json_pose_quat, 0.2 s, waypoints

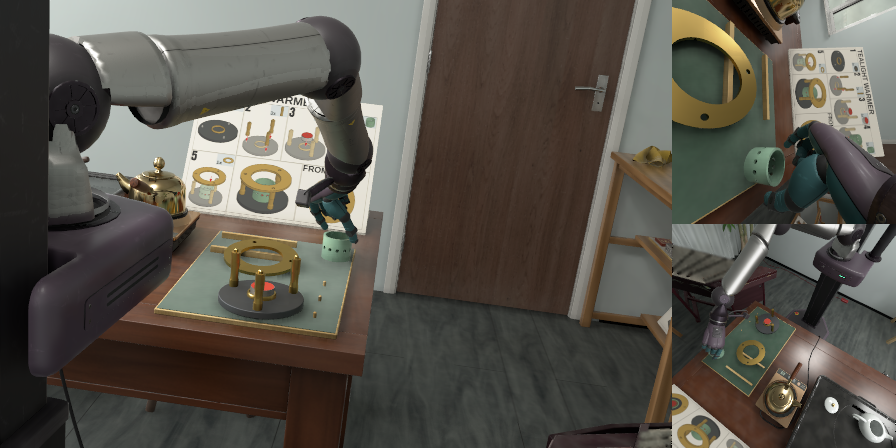R 804 -175 845, 40 -33 -85, 64 77 0, 48, tips 15 4 124, 15 90 126, 6 44 74, -10 40 66, -22 39 59. Camera -585 -377 1271, 95 14 -28, 18 -98 11
{"arm": {"position": [0.804, -0.175, 0.845], "rotation": [0.255, 0.329, 0.905, -0.092], "gripper": 0.048, "thumb": [0.015, 0.004, 0.124], "index": [0.015, 0.090, 0.126], "middle": [0.006, 0.044, 0.074], "ring": [-0.010, 0.040, 0.066], "little": [-0.022, 0.039, 0.059]}}

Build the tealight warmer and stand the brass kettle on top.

{"arm": {"position": [0.803, -0.175, 0.832], "rotation": [0.255, 0.329, 0.904, -0.092], "gripper": 0.047, "index": [0.015, 0.089, 0.125], "ring": [-0.010, 0.040, 0.065], "little": [-0.021, 0.039, 0.059]}}
